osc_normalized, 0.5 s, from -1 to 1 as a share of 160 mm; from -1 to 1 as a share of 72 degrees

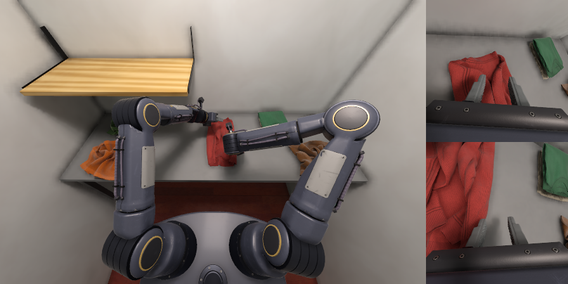R 481 -136 876, 53 -29 -79, 18 -88 44, 39. L 671 -29 879, 47 -62 -63, -41 -78 47, 41. Base. Head 0 52. Camera 49 0 1468, 61 0 -79, 0 -100 0

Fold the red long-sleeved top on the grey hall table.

[0.219, -0.050, 0.027, 0.163, -0.008, 0.092, 0.20, 0.092, 0.095, 0.002, 0.123, -0.052, -0.134, 0.19, 0.000, 0.000, 0.000, 0.000, 0.000]
